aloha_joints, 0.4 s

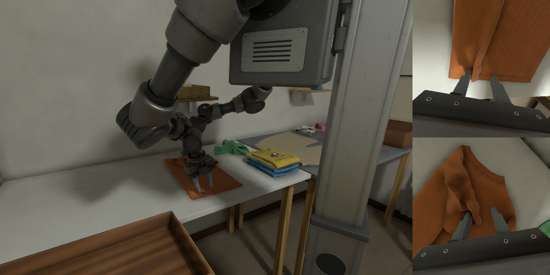R joints 34 24 -54 71 -45 -61 71, 556 -255 796, 32 -17 -93, 29 -92 27, 44. L joints 42 2 -86 76 -66 -35 119, 333 -46 794, -11 -20 -97, -50 -83 23, 44. Torso joints 906. Base. Camera -78 599 1234, 51 -81 -29, -85 -53 0
[0.737, 0.040, -1.506, 1.324, -1.155, -0.612, 2.072, 0.40, 0.588, 0.423, -0.942, 1.246, -0.792, -1.068, 1.234, 0.40, 0.906, 0.000, 0.000, 0.000]

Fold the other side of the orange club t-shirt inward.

[0.748, 0.057, -1.468, 1.401, -1.206, -0.592, 2.124, 0.43, 0.596, 0.449, -0.873, 1.304, -0.926, -1.097, 1.300, 0.43, 0.905, 0.000, 0.000, 0.000]
